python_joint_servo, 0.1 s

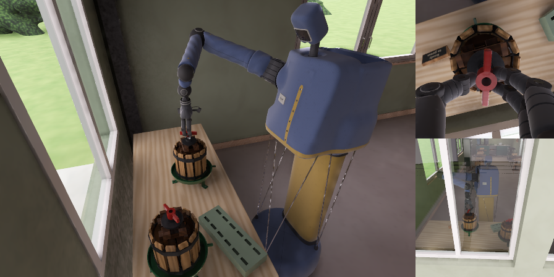R joints 118 54 -120 126 -74 9 94, 608 -308 372, 0 1 -100, 41 91 1, 24, tips 0 -24 176, 15 23 177, -15 22 178. Torso joints 777. Base. Camera 891 893 1095, -27 -80 -54, -94 34 -4
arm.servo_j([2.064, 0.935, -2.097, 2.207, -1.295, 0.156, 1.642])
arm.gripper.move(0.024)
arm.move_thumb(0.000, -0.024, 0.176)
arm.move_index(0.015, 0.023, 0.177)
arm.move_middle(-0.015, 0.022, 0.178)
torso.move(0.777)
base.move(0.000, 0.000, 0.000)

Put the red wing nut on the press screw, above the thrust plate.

arm.servo_j([2.043, 0.939, -2.073, 2.210, -1.311, 0.148, 2.072])
arm.gripper.move(0.009)
arm.move_thumb(0.000, 0.004, 0.163)
arm.move_index(0.015, 0.002, 0.170)
arm.move_middle(-0.015, 0.002, 0.169)
